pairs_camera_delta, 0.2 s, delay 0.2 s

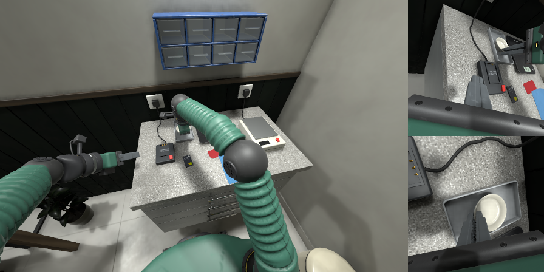R -108 -21 738, -10 36 93, -21 -92 34, 4. L -285 79 565, 38 -4 92, 91 -18 -38, 0. Base. Head -14 45. Camera 1316, 0 -71 -71

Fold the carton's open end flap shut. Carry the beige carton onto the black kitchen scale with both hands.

R: position x=+0 y=+0 z=+0 rotation rx=-0.1 ry=+0.1 rz=+0.0 grip=+17 | L: position x=+0 y=+0 z=+0 grip=+1 | base forward=+0 left=+0 turn_left=+0.0
